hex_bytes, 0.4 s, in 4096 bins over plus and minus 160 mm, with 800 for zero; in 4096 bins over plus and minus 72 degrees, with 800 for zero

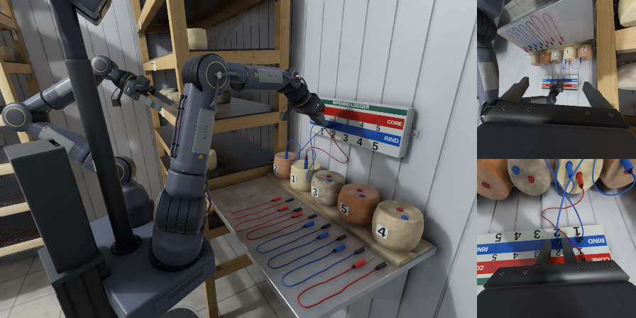R 297 208 885, 64 71 31, -43 0 90, 22. L -268 112 860, 82 58 -5, 6 0 100, 110. Base. Camera 1404, -2 36 93, 100 5 0

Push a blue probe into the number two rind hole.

7FB80B947800800800CD4800800800800800800000800800800
